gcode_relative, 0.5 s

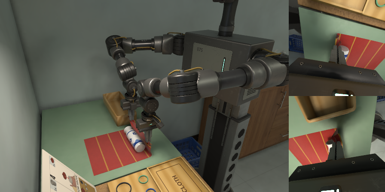R 395 -277 97, 0 0 -100, -99 15 0, 2. L 419 -72 88, 0 0 -100, 99 -16 0, 2. Camera 875 578 723, -50 -75 -44, -83 55 1

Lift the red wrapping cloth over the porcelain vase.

T1 G91 G1 X53.4 Y-8.5 Z-38.7 A0.0 B0.0 C0.0 S3.1
T2 G91 G1 X56.3 Y-8.7 Z-24.1 A0.0 B0.0 C0.0 S4.3
